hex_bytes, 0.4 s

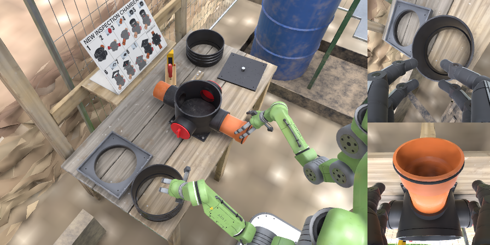R 330 1306 853, -44 86 27, -53 0 -85, 126, tips 18 -74 147, 18 74 147, -18 74 147, -18 -73 147. L -56 1154 441, -43 82 38, 86 49 -10, 33, tips 18 24 146, 18 -25 147, -18 -24 146, -18 24 147. Base. Camera 1474, 0 83 55, 100 0 0

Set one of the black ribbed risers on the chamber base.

8057FE76D800800800000800800800800800800800800800800800800800800800800800800BD6800800800800800800800800800800800800800800800
